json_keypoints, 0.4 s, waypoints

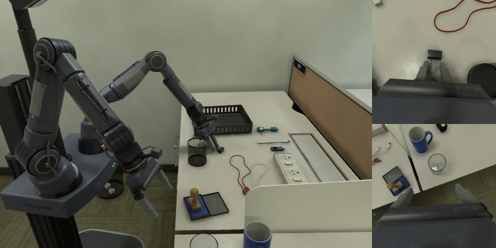R 496 -261 223, 50 -4 -87, -7 -100 0, 110. L 581 389 15, 50 -19 -85, -35 -94 0, 30. Camera 716 -872 796, -20 87 -45, 98 21 -3
{"right": {"points": [436.2, -256.5, 327.4, 500.7, -196.4, 223.3, 491.2, -326.1, 223.6]}, "left": {"points": [521.1, 411.7, 116.9, 572.1, 366.0, 15.3, 589.6, 412.8, 15.3]}}

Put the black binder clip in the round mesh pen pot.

{"right": {"points": [436.9, -256.6, 327.3, 501.3, -196.6, 223.1, 491.8, -326.2, 223.6]}, "left": {"points": [522.0, 412.0, 114.1, 578.2, 380.4, 12.4, 585.1, 399.1, 12.4]}}
